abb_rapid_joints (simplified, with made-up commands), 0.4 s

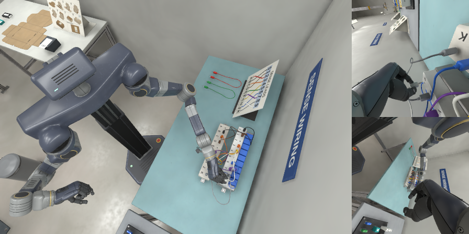R joints 106 56 -51 122 120 -107 -89, 281 -302 348, 56 10 -82, -18 98 0, 14, tips 15 26 124, 15 68 125, 6 43 74, -10 40 66, -22 39 59. L joints 57 49 -91 79 -142 13 125, 654 212 143, 83 25 -50, -34 94 -8, 1, tips 17 -36 124, 16 -58 126, 7 -45 62, -10 -43 56, -22 -42 51. Torso joints 736. Base. Camera 664 17 1222, -39 23 -89, 69 71 -12
T_ROB_R: MoveAbsJ [106.4,56.5,-50.6,122.2,120.2,-106.6,-89.3], v10, fine, tool0;
T_ROB_R: g_MoveTo 14.4;
T_ROB_R: Set_thumb [15.1,26.3,124.3];
T_ROB_R: Set_index [15.5,67.9,125.3];
T_ROB_R: Set_middle [6.1,43.3,74.2];
T_ROB_R: Set_ring [-9.6,40.5,66.0];
T_ROB_R: Set_little [-21.6,39.2,59.5];
T_ROB_L: MoveAbsJ [57.2,48.9,-91.2,79.1,-141.6,12.6,124.6], v10, fine, tool0;
T_ROB_L: g_MoveTo 1.2;
T_ROB_L: Set_thumb [16.8,-35.5,124.3];
T_ROB_L: Set_index [15.7,-58.4,126.2];
T_ROB_L: Set_middle [6.6,-45.1,62.5];
T_ROB_L: Set_ring [-10.4,-42.9,55.6];
T_ROB_L: Set_little [-21.9,-41.7,50.6];
Set_torso [736.1];
Set_base [0.0,0.0,0.0];

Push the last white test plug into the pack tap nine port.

T_ROB_R: g_MoveTo 14.1;
T_ROB_R: Set_thumb [15.3,25.9,124.2];
T_ROB_R: Set_index [15.4,67.6,125.1];
T_ROB_R: Set_middle [6.1,43.2,74.2];
T_ROB_R: Set_ring [-9.7,40.4,65.7];
T_ROB_R: Set_little [-21.1,39.3,59.1];
T_ROB_L: MoveAbsJ [54.7,47.8,-87.5,80.0,-147.0,20.5,123.4], v40, fine, tool0;
T_ROB_L: g_MoveTo 0.0;
T_ROB_L: Set_thumb [16.8,-46.5,120.7];
T_ROB_L: Set_index [17.7,-45.7,122.3];
T_ROB_L: Set_ring [-10.6,-43.2,55.5];
T_ROB_L: Set_little [-21.3,-41.3,51.2];
